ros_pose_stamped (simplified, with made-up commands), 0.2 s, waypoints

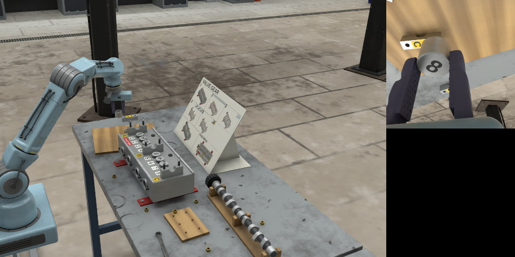R 536 284 157, 0 0 -100, -93 36 0, 31. Base. Camera 71 -1447 922, 40 81 -43, 90 -44 1
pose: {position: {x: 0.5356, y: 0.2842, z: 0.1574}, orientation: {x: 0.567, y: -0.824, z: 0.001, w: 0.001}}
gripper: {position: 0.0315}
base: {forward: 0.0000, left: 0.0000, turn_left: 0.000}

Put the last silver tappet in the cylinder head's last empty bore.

pose: {position: {x: 0.5391, y: 0.2310, z: 0.1834}, orientation: {x: 0.581, y: -0.814, z: 0.002, w: 0.005}}
gripper: {position: 0.0005}
base: {forward: 0.0000, left: 0.0001, turn_left: 0.000}
